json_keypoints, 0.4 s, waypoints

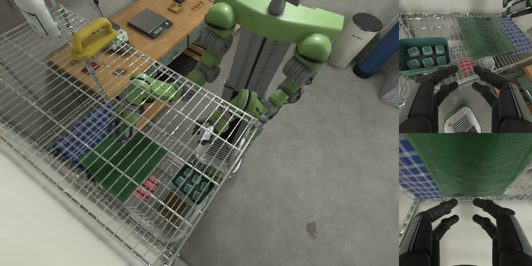R 645 -399 1267, 60 -21 -77, 27 96 -5, 28, tips 18 -22 147, 18 22 147, -18 22 147, -18 -22 147. L 493 -90 1266, 51 -48 -71, -52 -83 19, 28, tips 18 22 147, 18 -22 146, -18 -22 146, -18 22 146. Camera 899 29 2078, -46 -14 -88, -41 91 7
{"right": {"points": [572.9, -374.0, 1359.5, 638.1, -421.9, 1267.8, 651.1, -376.1, 1265.4], "thumb": [18.4, -21.9, 146.6], "index": [18.4, 21.8, 146.8], "middle": [-18.4, 21.8, 146.8], "ring": [-18.4, -21.8, 146.8]}, "left": {"points": [432.3, -32.5, 1351.7, 480.9, -110.2, 1270.6, 505.9, -70.6, 1261.7], "thumb": [18.4, 22.0, 146.7], "index": [18.4, -21.7, 146.1], "middle": [-18.4, -21.7, 146.1], "ring": [-18.4, 21.7, 146.1]}}

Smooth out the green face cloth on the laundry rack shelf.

{"right": {"points": [643.7, -480.7, 1358.9, 708.7, -526.8, 1266.0, 722.9, -481.5, 1265.7], "thumb": [18.4, -21.7, 146.3], "index": [18.4, 22.4, 146.6], "middle": [-18.4, 22.4, 146.6], "ring": [-18.4, -22.4, 146.6]}, "left": {"points": [501.5, -192.3, 1353.1, 555.1, -262.2, 1268.2, 582.7, -223.4, 1267.1], "thumb": [18.4, 22.0, 146.0], "index": [18.4, -22.1, 146.2], "middle": [-18.4, -22.1, 146.2], "ring": [-18.4, 22.0, 146.2]}}
